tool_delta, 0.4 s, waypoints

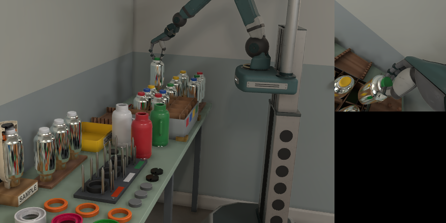R -42 363 2343, -2 100 1, -90 -2 44, 27, tips 15 24 124, 25 64 126, 6 67 125. Base. Camera 689, 1 27 96, 100 -4 0

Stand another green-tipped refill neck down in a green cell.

R514497504500500497485t502518495i498490497m500491497 B500500500
